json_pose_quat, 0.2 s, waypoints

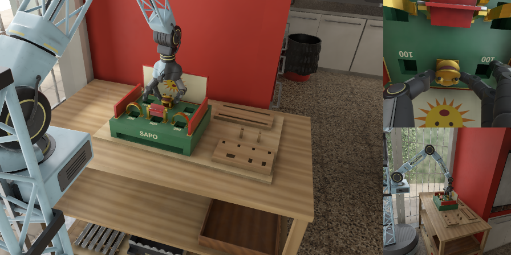R 725 -152 131, 7 1 -100, 7 100 1, 47, tips 0 -36 176, 30 94 176, 0 34 178, -30 94 176. Camera -403 -508 777, 81 18 -56, 24 -97 4
{"arm": {"position": [0.725, -0.152, 0.131], "rotation": [0.033, 0.034, 0.999, 0.004], "gripper": 0.047, "thumb": [0.000, -0.036, 0.176], "index": [0.030, 0.094, 0.176], "middle": [0.000, 0.034, 0.178], "ring": [-0.030, 0.094, 0.176]}}

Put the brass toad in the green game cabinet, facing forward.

{"arm": {"position": [0.723, -0.151, 0.146], "gripper": 0.051, "thumb": [0.000, -0.039, 0.176], "index": [0.030, 0.095, 0.177], "middle": [0.000, 0.037, 0.178], "ring": [-0.030, 0.094, 0.177]}}
